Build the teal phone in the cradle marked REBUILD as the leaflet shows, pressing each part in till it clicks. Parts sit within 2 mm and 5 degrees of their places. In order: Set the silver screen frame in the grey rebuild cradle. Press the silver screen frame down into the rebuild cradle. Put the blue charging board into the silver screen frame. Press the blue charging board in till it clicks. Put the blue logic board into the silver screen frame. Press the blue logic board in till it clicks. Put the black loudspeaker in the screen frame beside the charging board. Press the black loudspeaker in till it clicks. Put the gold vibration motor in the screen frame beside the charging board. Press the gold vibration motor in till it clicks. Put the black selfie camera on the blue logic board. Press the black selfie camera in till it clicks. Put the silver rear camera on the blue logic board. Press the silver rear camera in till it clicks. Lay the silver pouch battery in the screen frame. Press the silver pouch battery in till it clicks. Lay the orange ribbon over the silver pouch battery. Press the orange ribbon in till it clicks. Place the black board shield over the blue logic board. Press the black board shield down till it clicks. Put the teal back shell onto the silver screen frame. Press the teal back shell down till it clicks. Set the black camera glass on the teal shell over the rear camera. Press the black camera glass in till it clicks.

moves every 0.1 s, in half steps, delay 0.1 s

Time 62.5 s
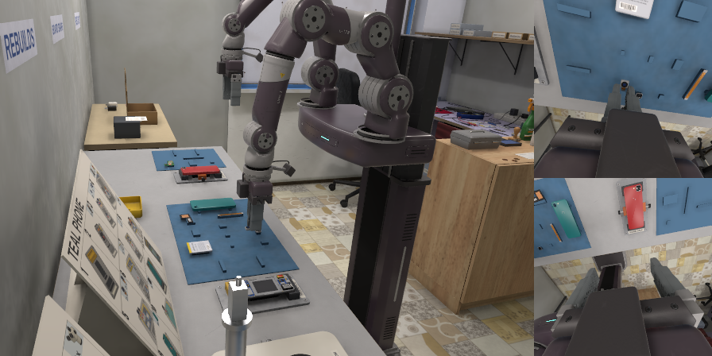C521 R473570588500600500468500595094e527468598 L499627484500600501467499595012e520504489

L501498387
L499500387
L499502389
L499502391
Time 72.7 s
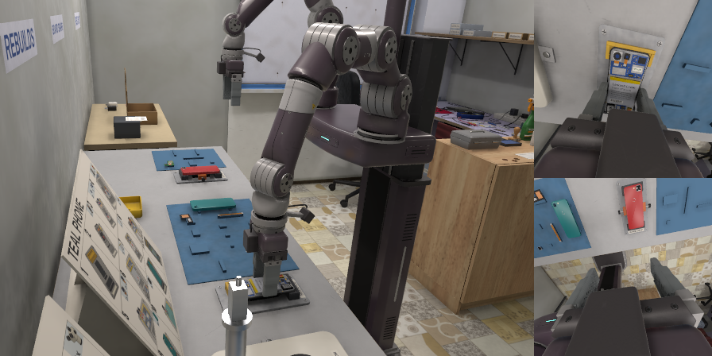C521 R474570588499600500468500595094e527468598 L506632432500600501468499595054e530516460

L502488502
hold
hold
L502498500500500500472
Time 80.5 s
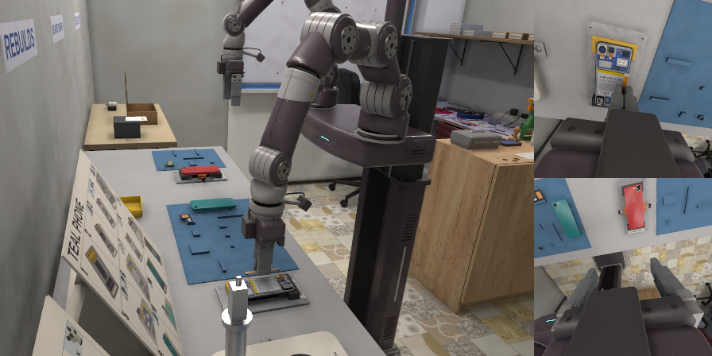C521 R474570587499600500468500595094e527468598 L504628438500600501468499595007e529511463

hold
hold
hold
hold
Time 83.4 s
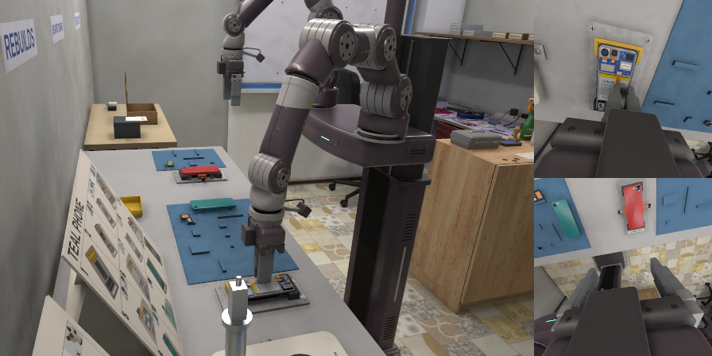C521 R474570588499600500468500595094e526468598 L505631436500600500468500595012e529514462

L499480504
L485480522
L470488546500498500540
L457492566500498500540
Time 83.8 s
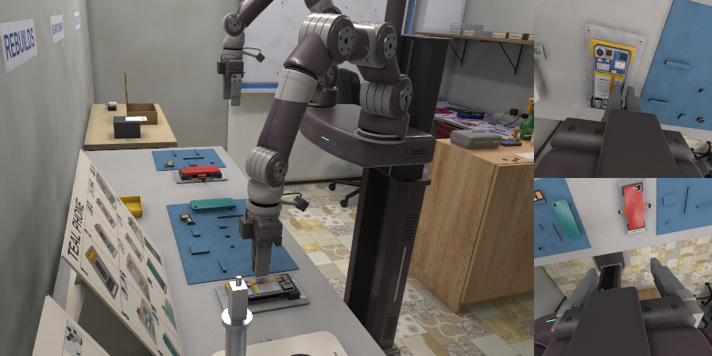C521 R474569587499600500468500595094e527468598 L502629439500600500468500595013e528512464

L448494578500498500540
L445496582500498500511
L445496582
L443496583502498502500
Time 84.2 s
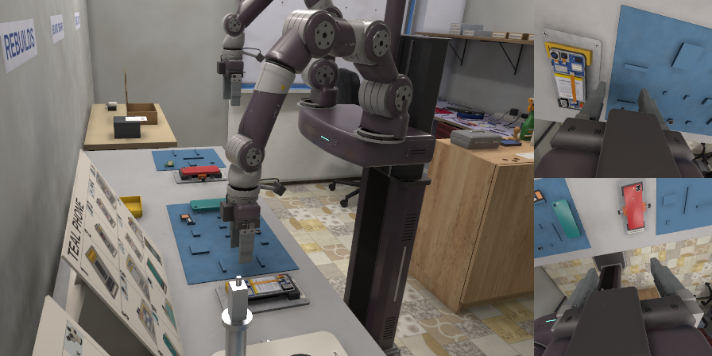C521 R474570588500600500468500595094e527468598 L491628456501600499466501594060e521510474

L442496581
L445498582502498502500
L445500582
L443502583500498502500
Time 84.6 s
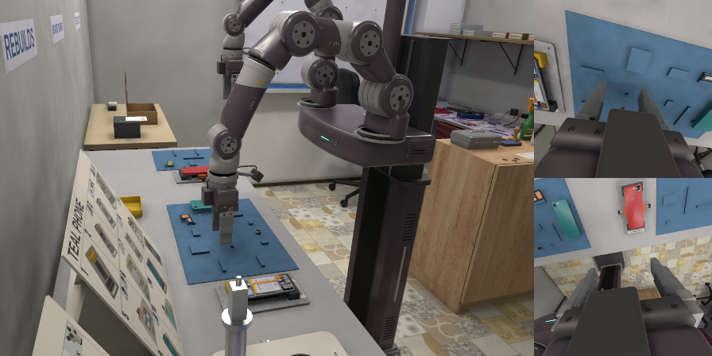C521 R474570588499600500468500595094e527468598 L479628473501600500465500594060e514511486

L443502583500496502500
L445502582
L445504582
L444506580502498502500
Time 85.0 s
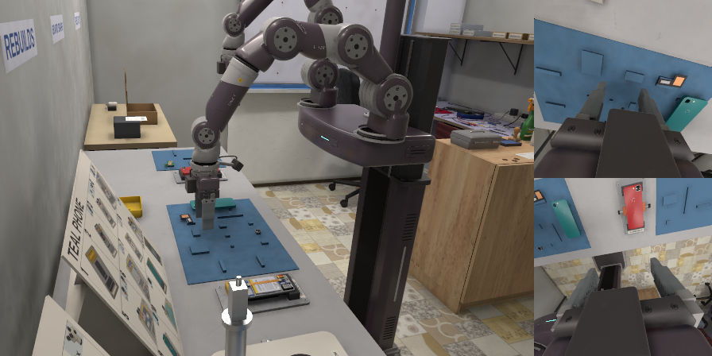C521 R474570588499600500468500595094e527468598 L466628491501600499463501593060e508515498

L446506578
L457506566500498500500
L467504551
L481502527
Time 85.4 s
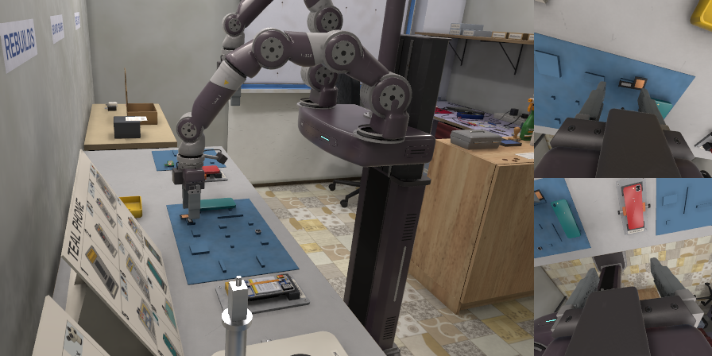C521 R473570588499600500468500595094e527468598 L457630505501600499461501592060e503521508

L495500507502500502500
hold
hold
hold
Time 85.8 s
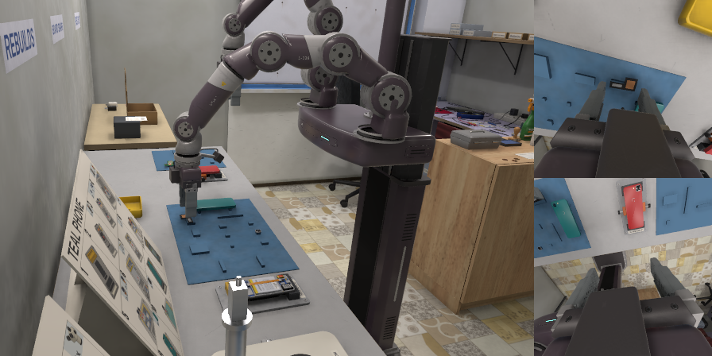C521 R474570588500600500468500595094e527468598 L454630509501600500461500592060e502523510

hold
L502516500
L502532500
L500528500
L502514500
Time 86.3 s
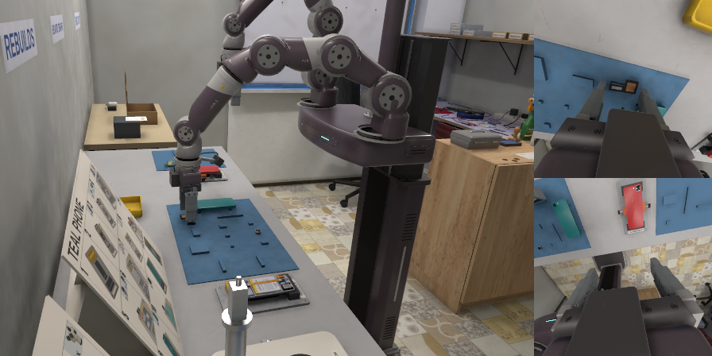C521 R474570588500600500468500595094e527468598 L454634509501600500461500592060e501526510

L502504500
hold
hold
L502498500500500500489
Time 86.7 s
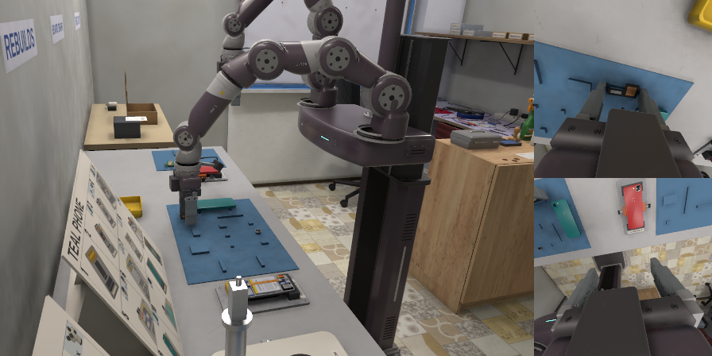C521 R473570588500600500468500595094e527468598 L454636509501600500461500592060e500528510

hold
hold
hold
L502496500
L502486500500500502496
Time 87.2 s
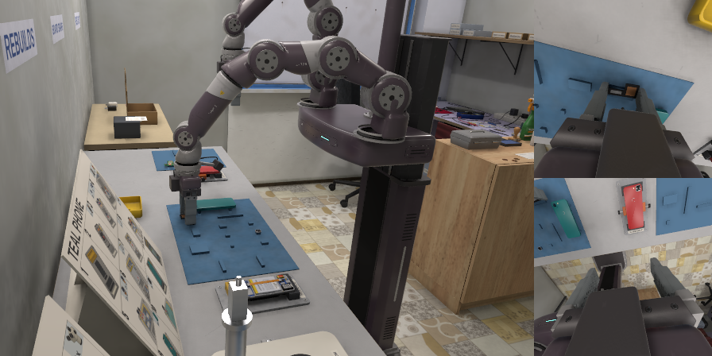C521 R473570588500600500468500595094e527468598 L454636509501600500461500592052e500528510

L503476495
L513470478
L525466458
L537472434500502498500
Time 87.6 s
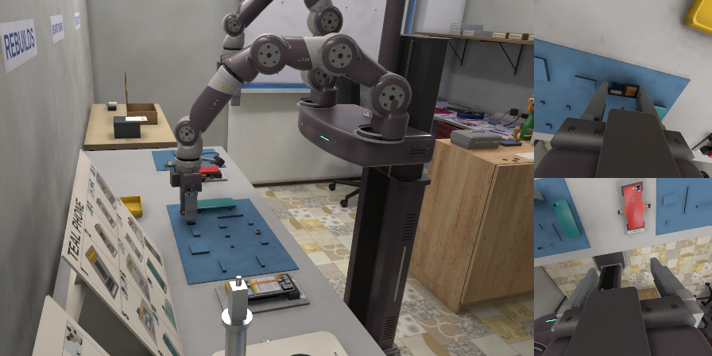C521 R473570588500600500468500595094e527468598 L455632507500600500461500592052e502523509

L545480417
L548488409500502498500
L548492407498502500500
L550496408498502500500
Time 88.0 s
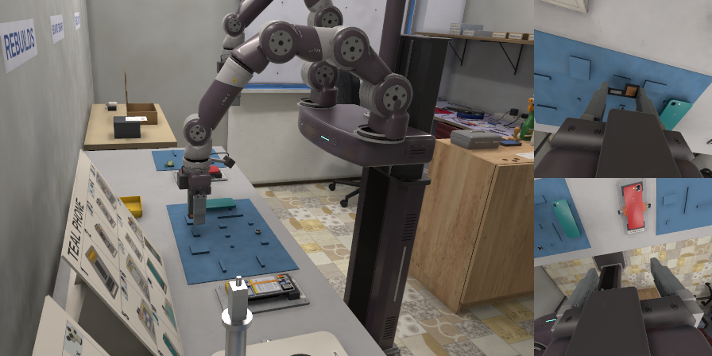C521 R474570588500600500468500595094e527468598 L463627490500600501463499593052e506516498

L548496409
L548496409500502498500
L550498408500504498500
L550500408
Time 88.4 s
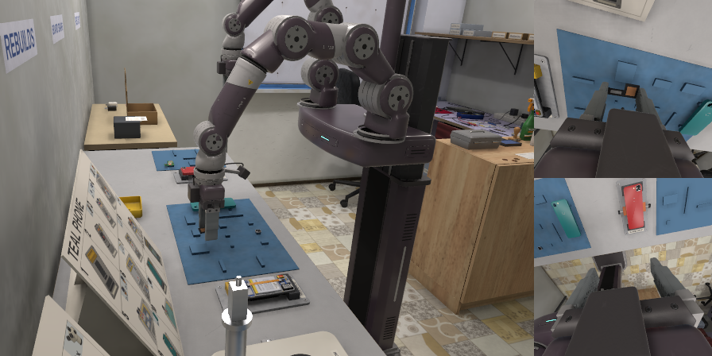C521 R474570588500600500468500595094e527468598 L472627473500600501464499593052e512513486

L550502408498502500500
L550502406
L548502409498502498500
L548504411498504498500
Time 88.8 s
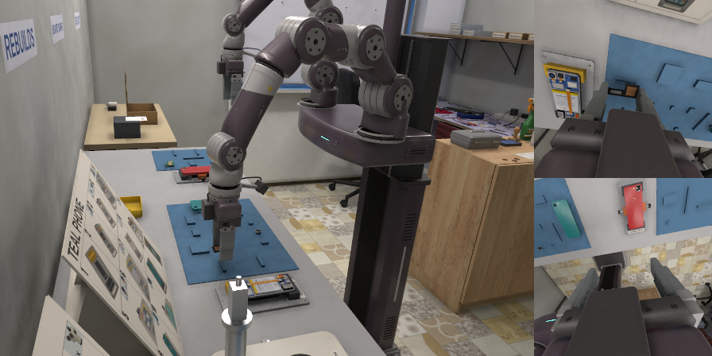C521 R474570588500600500468500595094e527468598 L482627453500600501466499594052e518514473

L547506413
L538504426
L531504443
L518502469
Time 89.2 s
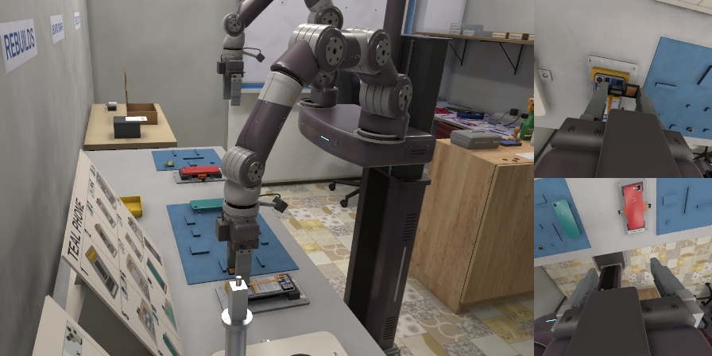C521 R474570587499600500468500595094e527468598 L493628432500600501467499595052e525517462

hold
hold
hold
hold
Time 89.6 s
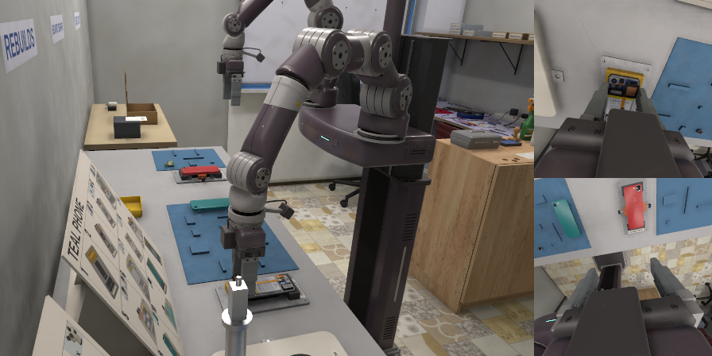C521 R474570588499600500468500595094e527468598 L495629428500600500467500595052e526518460

hold
L500506500500502500500
L500514500
L500512500
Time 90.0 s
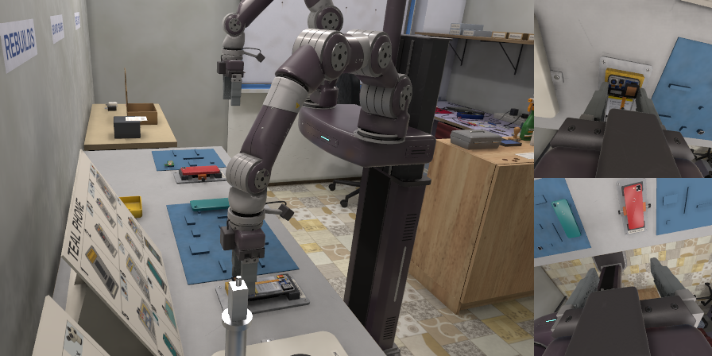C521 R474570588499600500468500595094e527468598 L495630428500600501468500595052e526519460

L502508502
hold
L502500502500500500510
L500500502500500500504
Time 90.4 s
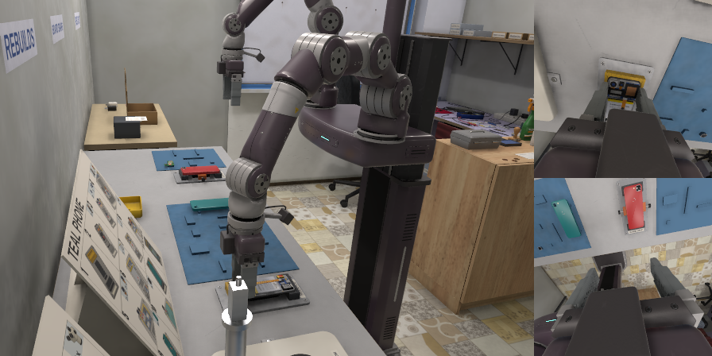C521 R474570588499600500468500595094e527468598 L495632428500600501468500595052e525521460

hold
hold
L502496502
L502490502
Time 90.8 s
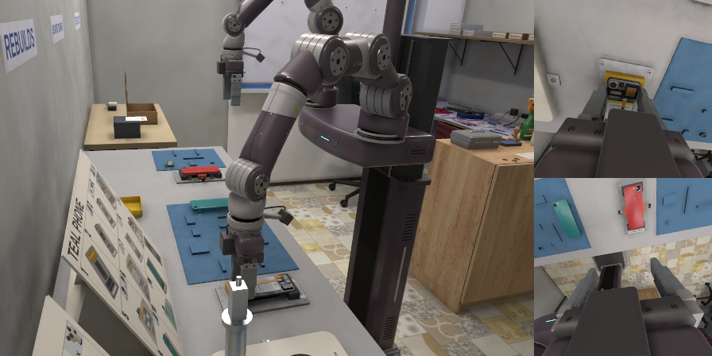C521 R474570587500600500468500595094e527468598 L495632428500600501468500595056e525521460

L502486502
L508488503
L515494506
L511498505
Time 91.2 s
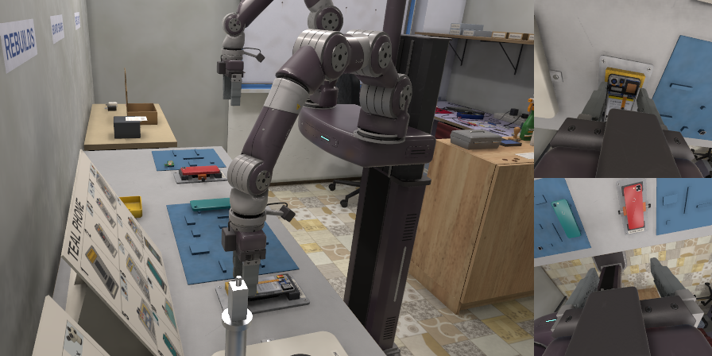C521 R474570588500600500468500595094e527468598 L496630428500600501468500595056e526519460

hold
hold
L502498502500500500470
hold
hold
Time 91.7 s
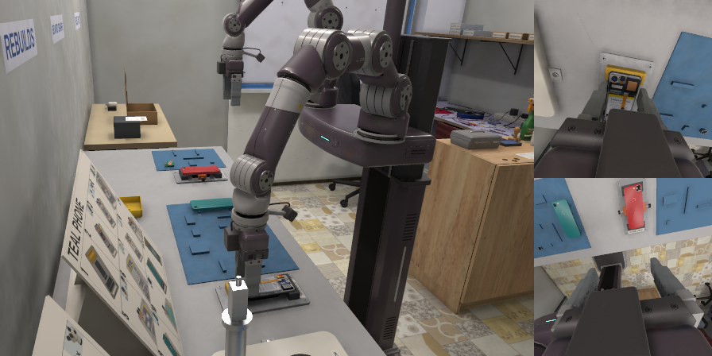C521 R474570588500600500468500595094e527468598 L497630428500600501468500595053e526519460

hold
L500500502
L500502502
L502512502
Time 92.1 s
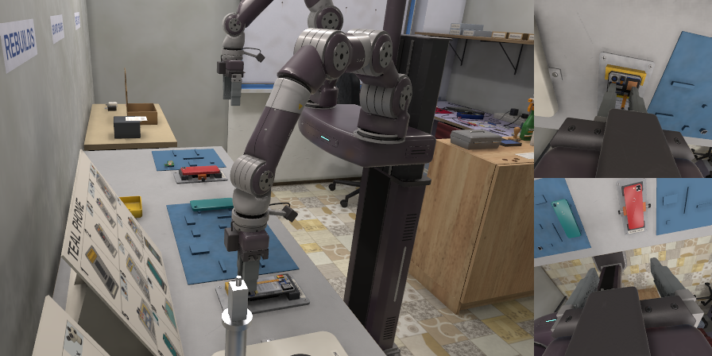C521 R474570588499600500468500595094e527468598 L497631429500600501468499595026e526519460

L503524504
L505528503
L505530503
L505522503
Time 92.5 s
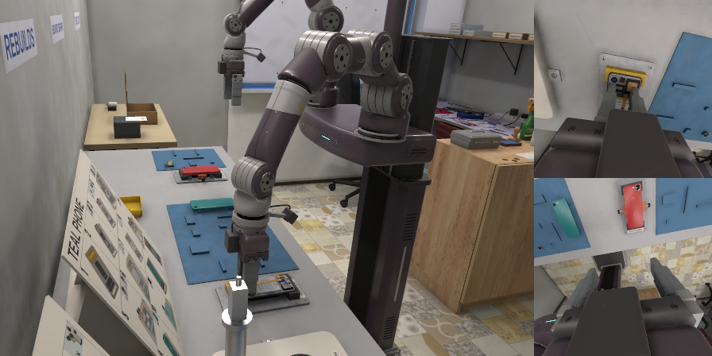C521 R474569588499600500468500595094e526468598 L497632428499600499468500595026e526520460

L502508502
L502502502
hold
hold
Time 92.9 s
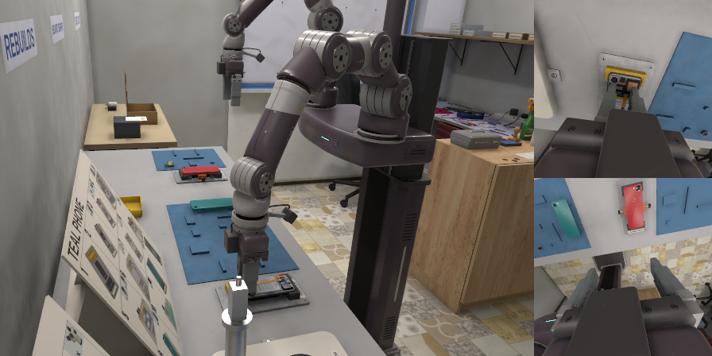C521 R474570588500600500468500595094e526468598 L497631428500600500468500595025e526520460

L502490502
L501480506
L494480529
L486488558500500500540
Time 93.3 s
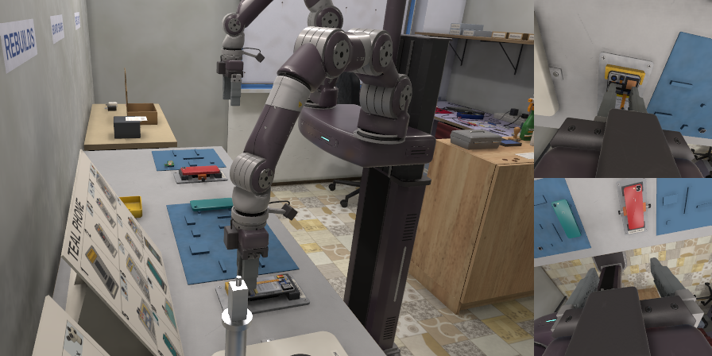C521 R473570587500600500468500595094e527468598 L497630429500600500468500595026e527518460

L477492584500500500540
L473492599500500500527
L472494603
Re498502500 L470496607e467478557
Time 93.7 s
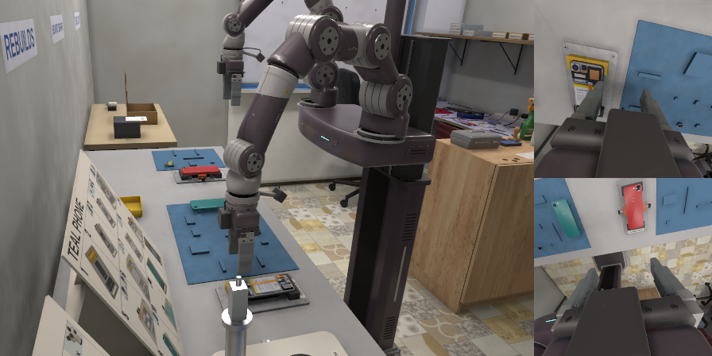C521 R474570588500600500468500595094e527468598 L492628445501600500468500595067e522513470

L472496605
L472496605
L472496603502500502500
L470498605
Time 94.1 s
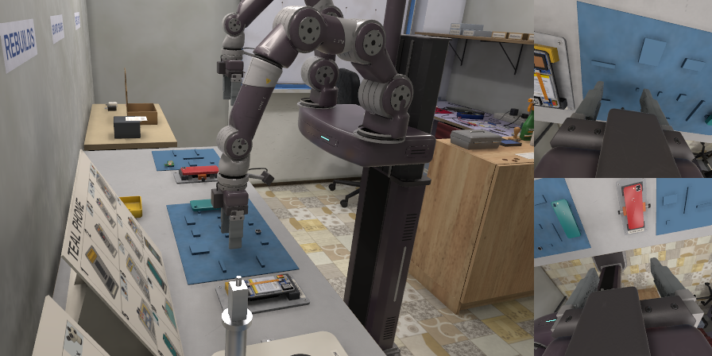C521 R474570588499600500468500595094e527468598 L485627470501600499468501595067e516509483

L472500605
L472500605
L472500605
L472502605
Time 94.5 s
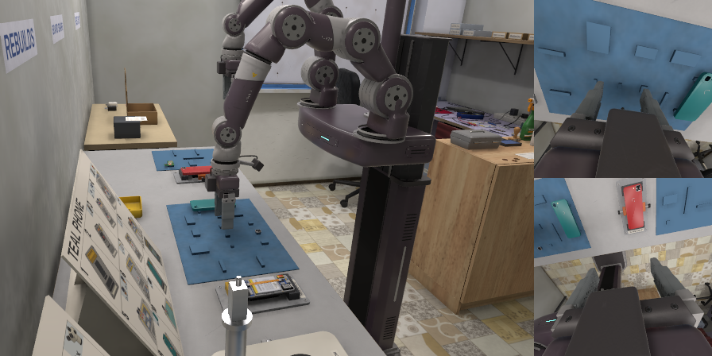C521 R474570588500600500468500595094e527468598 L479627493501600499468501595067e511508498

L472504605
L472504605
L472504605
L471504601
